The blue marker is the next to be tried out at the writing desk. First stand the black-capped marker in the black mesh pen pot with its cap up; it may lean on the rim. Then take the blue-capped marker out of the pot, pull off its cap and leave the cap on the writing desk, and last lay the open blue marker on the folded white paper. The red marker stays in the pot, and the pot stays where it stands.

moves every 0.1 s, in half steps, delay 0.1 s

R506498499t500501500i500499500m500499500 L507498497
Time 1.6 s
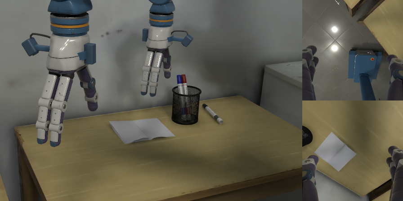C521 R507602538500600500467500406126t500425646i512574647m488574647e579504513 L470584432500600500533500594126t500575645i512426647m488426647e547496405

R510492512500504500500t500512500i500488500m500488500 L502496498
R525490531500510500500
R542486555500518500500t500511499i500489499m500489499
R555482574502524500500t500507499i500490499m500490499
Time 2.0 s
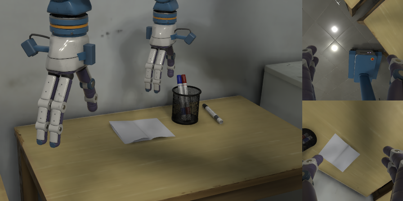C521 R510600543500600500462500407110t500436646i512563647m488563647e581503515 L470584432500600500533500594126t500575645i512426647m488426647e547496405

R563480583502526500500t500506500i500489500m500489500 L508496500
R567478588500528500500t500506500i500488500m500488500
R567478588500528500500t500506500i500488500m500488500
R565478588502528498500t500507500i500488500m500488500
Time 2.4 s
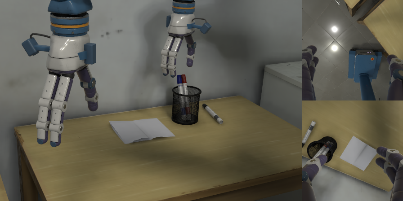C521 R522596561499600499445499417090t500443646i512550647m488550647e591498528 L470583432500600500533500594126t500575645i512426647m488426647e547496405

R566478590502530498500t500508500i500488500m500488500
R566480590502530498500t500509500i500488500m500488500
R570488591502530498500t500509500i500488500m500488500
R569498588503530496500t500509500i500488500m500488500
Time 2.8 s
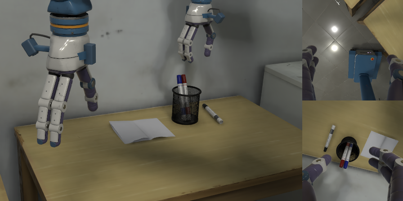C521 R535593580499600499429499430067t500452646i512537647m488537647e603498541 L470583432500600500533500594126t500575645i512426647m488426647e547496405

R565510584503534496500t500509500i500488500m500488500
R564526581502536498500t500511500i500489500m500489500
R563538577502536498500t500512500i500495500m500495500
R561544575502538498500t500512500i500496500m500496500
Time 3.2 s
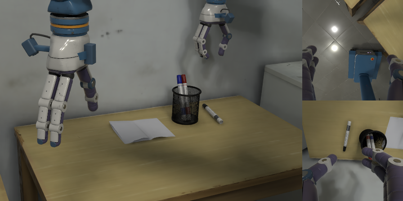C521 R548597598499600499414499450043t500464646i512524647m488524647e612503552 L470583432500600500533500594126t500575645i512426647m488426647e547496405

R555542563502534498500t500512500
R546534549502526498500t500503499i500496499m500496499
R531520528502516498500t500511496i500489497m500489497
R519506510502508498500t500504499i500497499m500497499
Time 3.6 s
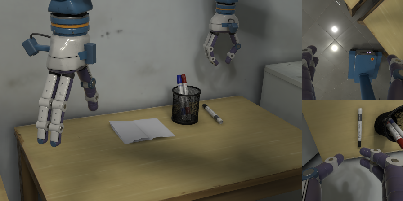C521 R557606611500600500405500470029t500474645i512520646m488520646e615512558 L470583432500600500533500594126t500575645i512426647m488426647e547496405

Rt500513497i500493498m500493498
Rt500499502i500505502m500505502
hold
hold
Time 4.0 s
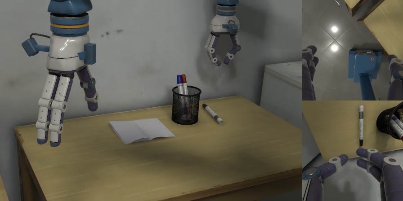C521 R557607611500600500404500471017t500482644i512516645m488516645e615514559 L470583432500600500533500594126t500575645i512426647m488426647e547496405

hold
R513494496
hold
hold
hold
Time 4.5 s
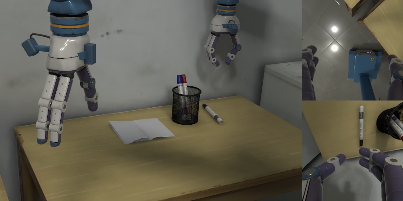C521 R557606611500600500404500471024t500479645i512520647m488520647e615513559 L470583432500600500533500594126t500575645i512426647m488426647e547496405

R505516497
R496540497502502500500
R488564500504502501500
R484580501506500501500
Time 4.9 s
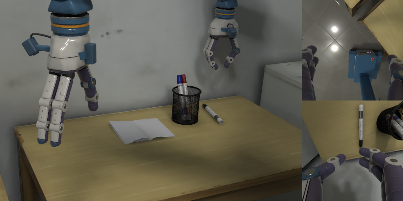C521 R556611611500600500404500471024t500478645i512520647m488520647e612516558 L470583432500600500533500594126t500575645i512426647m488426647e547496405

R484584499506500501500
R485582495506500503500
R492578490506502503500
R498572487
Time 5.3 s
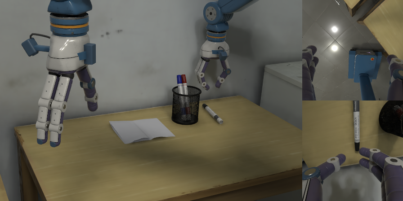C521 R550629612500600503404501471024t500478645i512520647m488520647e602529557 L470583432500600500533500594126t500575645i512426647m488426647e547496405

R504556489
R508540491
R509524494
R511510494
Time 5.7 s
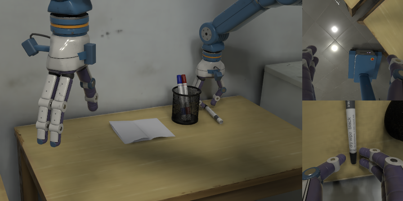C521 R548643611499600505404501471024t500478645i512520647m488520647e597540555 L470583432500600500533500594126t500575645i512426647m488426647e547496405

hold
R513496494
hold
Ri500502500
Rt500505500i500496500m500495500
hold
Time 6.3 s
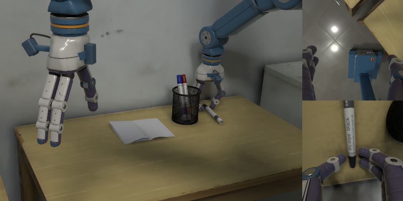C521 R548645611499600505404500471024t500478645i512519646m488520647e597542555 L470583432500600500533500594126t500575645i512426647m488426647e547496405

Rm500494500
Rt500505500i500496500m500494500
Rt500505500i500496500m500494500
Ri500496500m500494499
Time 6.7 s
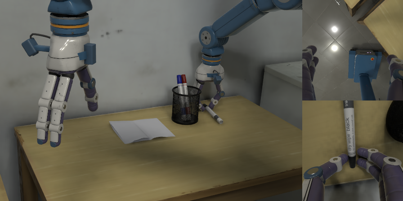C521 R548645611499600505404500471015t500484645i512516646m488514647e597542555 L470583432500600500533500594126t500575645i512426647m488426647e547496405

Rt500499500i500496500m500499499
Rt500502499i500499500m500498499
Rt500506498i500497499m500495498
Rt500508497m500494498
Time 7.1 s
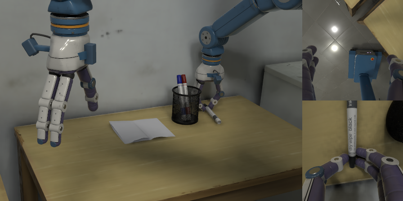C521 R548645611499600505404500471011t500484646i512514647m488512647e597542555 L470583432500600500533500594126t500575645i512426647m488426647e547496405

hold
Ri500496498
hold
hold
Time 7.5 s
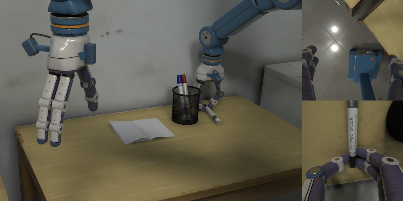C521 R548645611499600505404500471009t500486645i512514646m488512647e597542555 L470583432500600500533500594126t500575645i512426647m488426647e547496405

R513486496
R513476496
R511456496500502500500
R511444498502500500500
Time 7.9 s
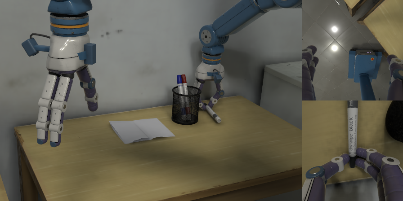C521 R548643611499600505404500471009t500486645i512514646m488512647e597540555 L470583432500600500533500594126t500575645i512426647m488426647e547496405

R503454507508494512500
R495474513514490523500
R494482519519488526500
R494480521522490525500
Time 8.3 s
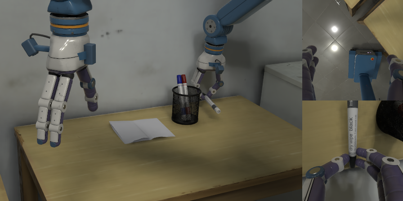C521 R546636612489599509406493467009t500486645i512514646m488512647e602530557 L470583432500600500533500594126t500575645i512426647m488426647e547496405

R495474517524490525500
R494472511524488525500
R495470505523488527500
R496468497521486528500
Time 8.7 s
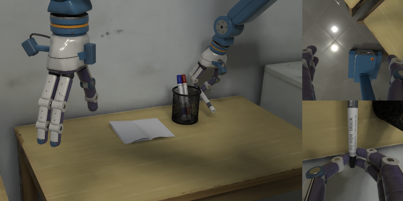C521 R542631617469592523412482456009t500486645i512514646m488512647e609524560 L470583432500600500533500594126t500575645i512426647m488426647e547496405

R502466488521486528500
R507464485525488529500
R510462488530494524500
R515456487533498521500
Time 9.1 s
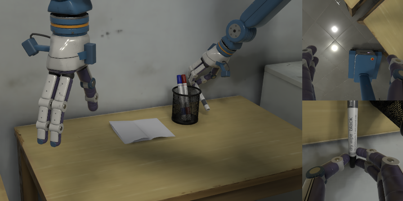C521 R538626618448578534422472443009t500486645i512514646m488512647e618522563 L470583432500600500533500594126t500575645i512426647m488426647e547496405

R519444487533498519500
R514434492533498521500
R509424496532500522500
R503416493532502526500
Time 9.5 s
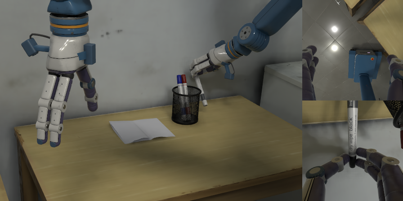C521 R539617617437560550427476436009t500486645i512514646m488512647e629520566 L470583432500600500533500594126t500575645i512426647m488426647e547496405

R501412486530502526500
R500414480530504524500
R504424470530504522500
R506438458529504520500
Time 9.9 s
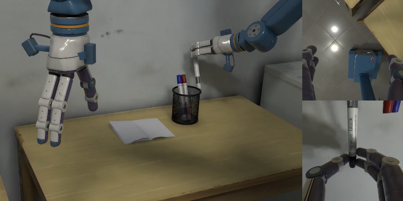C521 R538600614430536562429478433009t500486645i512514646m488512647e637519567 L470583432500600500533500594126t500575645i512426647m488426647e547496405

R511458443528502515500
R513476433528500513500
R514490436522498510500
R514498448515498507500
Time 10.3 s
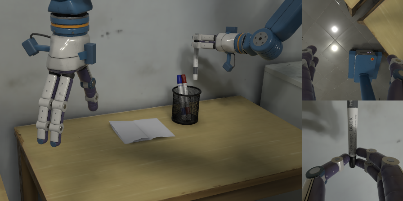C521 R538590603428513568430483430009t500486645i512514646m488512647e632517565 L470583432500600500533500594126t500575645i512426647m488426647e547496405

R513500472
R510498492504500501500
hold
hold
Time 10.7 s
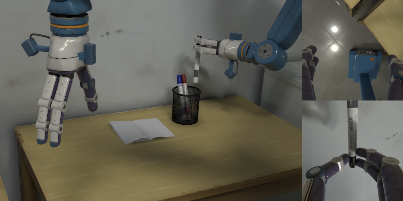C521 R538590595428506569431486429009t500486645i512514646m488512647e625516563 L470583432500600500533500594126t500575645i512426647m488426647e547496405

hold
hold
R508510502505498497500
R507526497509498496500
R505542495509500496500
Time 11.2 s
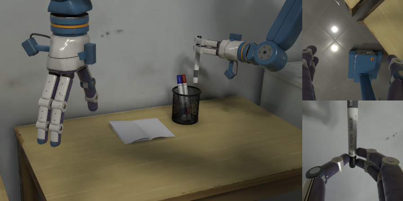C521 R538591595427505568432488428009t500486645i512514646m488512647e624516563 L470583432500600500533500594126t500575645i512426647m488426647e547496405

R504554491505500497500
R504560489
R506562489
R506558491
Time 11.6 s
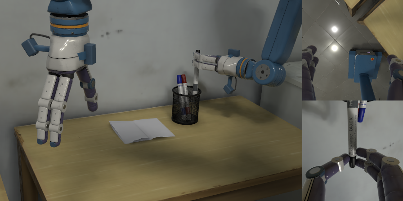C521 R538602593427504568432492427009t500486645i512514646m488512647e609522559 L470584432500600500533500594126t500575645i512426647m488426647e547496405

R506556491
R503548493
R503534494
R505522495
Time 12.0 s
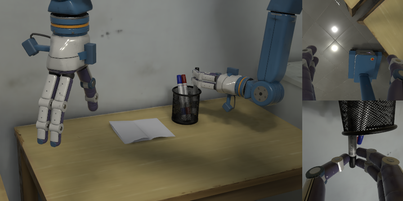C521 R538615591427504568432492427009t500486645i512514646m488512647e597532554 L470583432500600500533500594126t500575645i512426647m488426647e547496405

R507512497
R506506499
hold
hold
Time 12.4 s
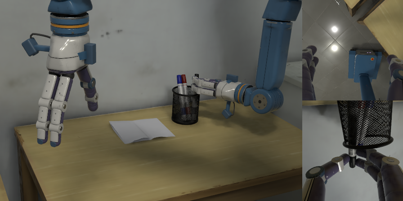C521 R538619590427504568432492427009t500486645i512514646m488512647e594535552 L470583432500600500533500594126t500575645i512426647m488426647e547496405

hold
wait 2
R506496501
hold
R506496501
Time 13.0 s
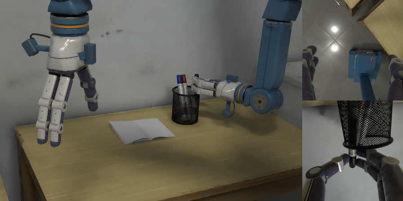C521 R538618590427504568432492427009t500486645i512514646m488512647e595535552 L470583432500600500533500594126t500575645i512426647m488426647e547496405

hold
hold
R504498501t500504499i500497499m500496499
Rt500501500i500499500m500499500
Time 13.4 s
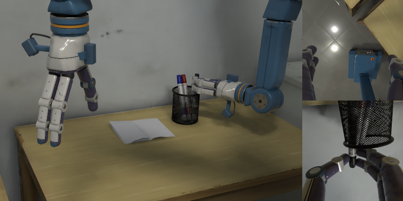C521 R538618590427504568432492427009t500486645i512514646m488512647e595535552 L470583432500600500533500594126t500575645i512426647m488426647e547496405

Rt500499500i500501500m500501500
Rt500497500i500503500m500503500
Rt500495500i500505500m500505500
Rt500492499i500508500m500510499
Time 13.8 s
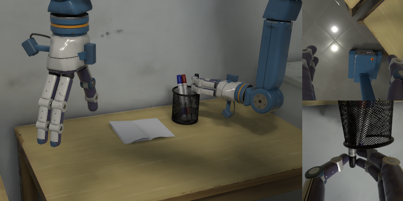C521 R538618590427504568432492427013t500484646i512515646m488513647e595535552 L470583432500600500533500594126t500575645i512426647m488426647e547496405

Rt500494500i500505501m500508500
Rm500505500
hold
hold
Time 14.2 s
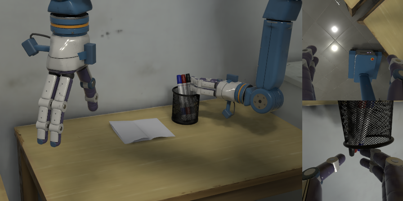C521 R538618590427504568432492427027t500478645i512521647m488521647e595535552 L470583432500600500533500594126t500575645i512426647m488426647e547496405

R511486494
R516474489500500498500t500501500
R510472488496496489500
R498476489490492480500
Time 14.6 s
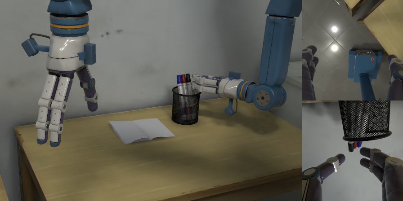C521 R540615588427506568432492427026t500478645i512521647m488521647e597532553 L470583432500600500533500594126t500575645i512426647m488426647e547496405

R487478491487490473500
R481480492487488471500
R478482498487486471500
R475482503485486471500
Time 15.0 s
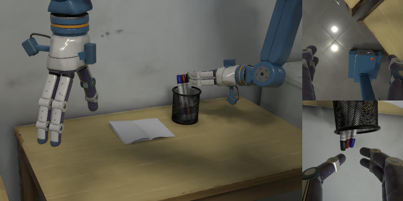C521 R535612586425526561437498423026t500478645i512521647m488521647e607520557 L470583432500600500533500594126t500575645i512426647m488426647e547496405

R472480509485484471500
R473480513485482471500
R484484517486486475500
R497490518490490480500
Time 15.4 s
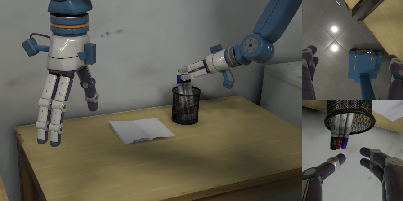C521 R528609588427548548446502416026t500478645i512521647m488521647e617512559 L470583432500600500533500594126t500575645i512426647m488426647e547496405

R501492518494492480500
R501490518494492480500
R498488522488488477500
R497482524484484477500
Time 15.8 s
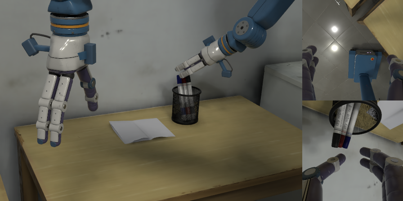C521 R527609591432562539453504412026t500478645i512521647m488521647e621509559 L470583432500600500533500594126t500575645i512426647m488426647e547496405

R504476523479478480500
R506482523478474477500
R511494529479478474500
R514488523480480476500
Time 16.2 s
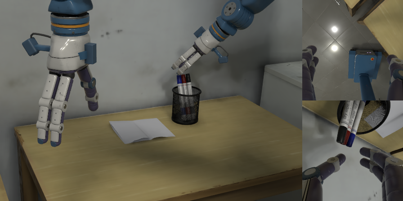C521 R524609597438577518468496405026t500478645i512521647m488521647e620509558 L470583432500600500533500594126t500575645i512426647m488426647e547496405

R508488514483480484500
R504490509485482491500
R506492509489486496500
R508494512489486496500
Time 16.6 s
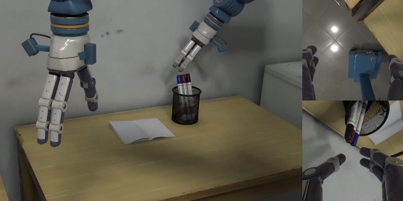C521 R524607600445584499481487403026t500478645i512521647m488521647e615512558 L470583432500600500533500594126t500575645i512426647m488426647e547496405

R512498512487478493500
R518498512483474491500
R521498506485476491500
R522498500489482492500
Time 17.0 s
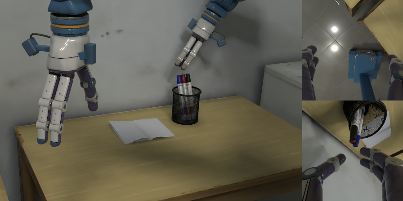C521 R525607603451585481497477403026t500478645i512521647m488521647e609520558 L470583432500600500533500594126t500575645i512426647m488426647e547496405

R519496496495490495500
R516496493498498500500
hold
hold
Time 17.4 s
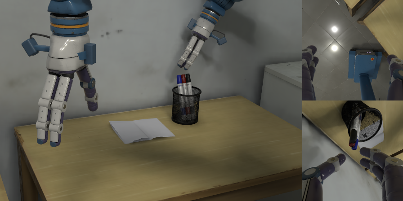C521 R527607602455585474504472404026t500478645i512521647m488521647e605526558 L470583432500600500533500594126t500575645i512426647m488426647e547496405

hold
hold
R511496496
hold
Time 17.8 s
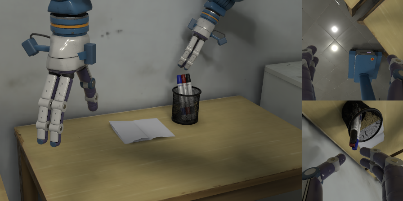C521 R527607602455585474503472404026t500478645i512521647m488521647e606526558 L470583432500600500533500594126t500575645i512426647m488426647e547496405

R511496494
hold
hold
R508508489500502498500
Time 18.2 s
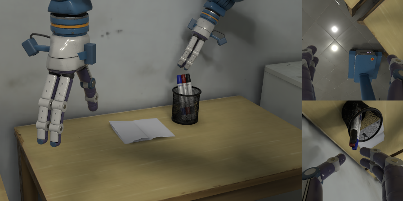C521 R527608602455585474503472404026t500478645i512521647m488521647e606526558 L470583432500600500533500594126t500575645i512426647m488426647e547496405

R507522485
R506532481
R506534481502502500500
R505530483
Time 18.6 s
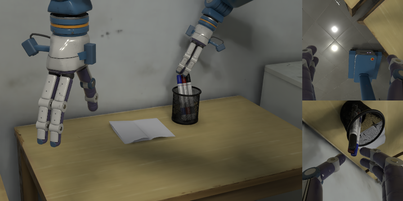C521 R526613600455586474503472404026t500478645i512521647m488521647e604528558 L470583432500600500533500594126t500575645i512426647m488426647e547496405

R507522485
R509514487
R508506491
R509500496
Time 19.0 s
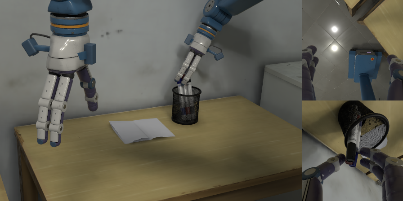C521 R525619598455586474503473404026t500478645i512521647m488521647e603530557 L470583432500600500533500594126t500575645i512426647m488426647e547496405

hold
hold
Rt500505500i500494500m500495500
hold
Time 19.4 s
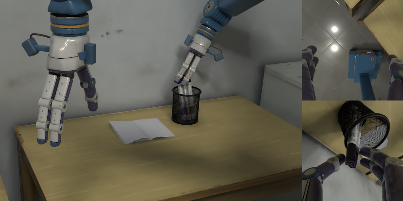C521 R525619598455586474503473404026t500478645i512521647m488521647e602530557 L470583432500600500533500594126t500575645i512426647m488426647e547496405

Rt500505500i500494500m500495500
Rt500505500i500494500m500494500
Rt500505500i500494500m500495500
Rt500505500i500494500m500494500
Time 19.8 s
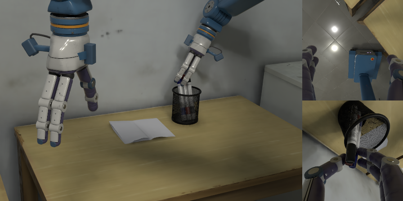C521 R525619598455586474503473404013t500485645i512514647m488515647e602530557 L470583432500600500533500594126t500575645i512426647m488426647e547496405

Rt500502500i500499499m500494500
Rt500499500m500494500
Rt500502499i500496498m500499499
Rt500505498i500494498m500498498
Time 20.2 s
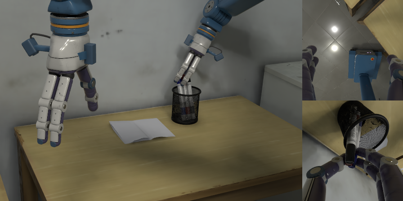C521 R525619598455586474503473404009t500485646i512513647m488510648e602530557 L470583432500600500533500594126t500575645i512426647m488426647e547496405

Rt500506498i500495499m500499499
Rm500498499
hold
hold
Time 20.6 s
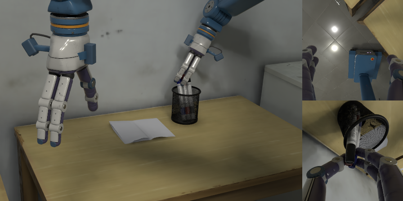C521 R525619598455586474503473404008t500487646i512512647m488511647e602530557 L470583432500600500533500594126t500575645i512426647m488426647e547496405

hold
hold
hold
hold
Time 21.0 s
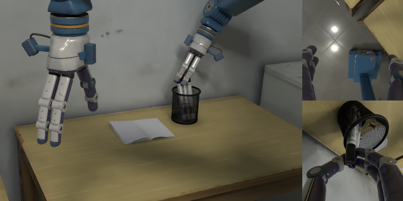C521 R525619598455586474503473404008t500487646i512512647m488511647e602530557 L470583432500600500533500594126t500575645i512426647m488426647e547496405

hold
hold
hold
hold
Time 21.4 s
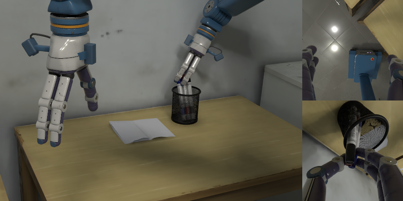C521 R525619598455586474503473404008t500487646i512512647m488511647e602530557 L470583432500600500533500594126t500575645i512426647m488426647e547496405

hold
hold
hold
hold
